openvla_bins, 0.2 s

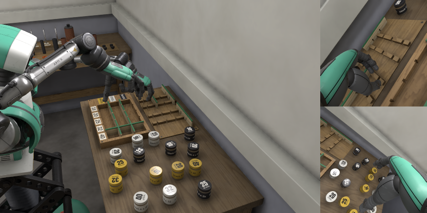R -124 -37 907, 1 84 54, 94 -19 29, 96, tips 15 -12 123, 24 105 124, 6 106 125, -10 40 67, -22 39 60. L -83 -45 1382, 1 85 53, -99 -6 11, 24, tips 15 -27 124, 24 -66 125, 6 -66 125, -10 -40 66, -22 -39 60. Base. Camera 1642, -1 -84 -54

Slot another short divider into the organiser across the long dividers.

128 128 128 128 128 128 255 128 128 128 128 128 128 128 128 128 128 128 128 128 128 128 142 111 155 128 87 103 63 128 128 128 128 128 128 128 128 128 128 128 128 128 128 128 128 128 128
